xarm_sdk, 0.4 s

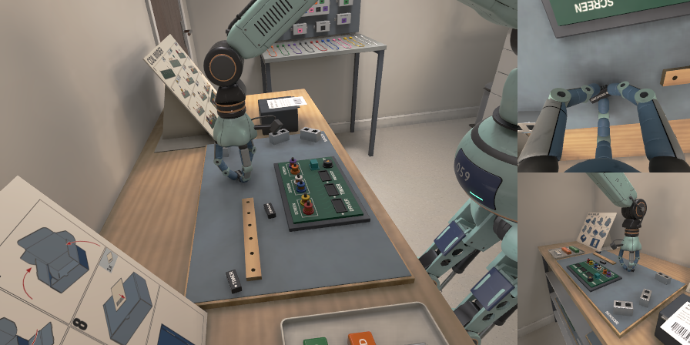R 600 -44 29, 0 0 -100, 62 79 0, 15, tips 0 -15 145, 13 7 145, -14 8 145. Base. Camera 567 591 417, -1 -85 -52, -99 7 -9
arm.set_servo_cartesian([600.3, -43.8, 28.8, -179.9, 0.0, 141.9])
arm.set_gripper_position(88)
arm.move_thumb(0.0, -15.1, 145.4)
arm.move_index(13.1, 7.3, 145.3)
arm.move_middle(-13.8, 7.9, 145.4)
base.move(0.0, 0.0, 0.0)

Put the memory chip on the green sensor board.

arm.set_servo_cartesian([599.3, -43.7, 39.4, -179.9, 0.0, 141.9])
arm.set_gripper_position(0)
arm.move_thumb(0.0, -1.5, 139.1)
arm.move_index(-3.6, -1.6, 135.4)
arm.move_middle(3.9, -2.1, 135.5)
base.move(-0.1, 0.0, 0.0)
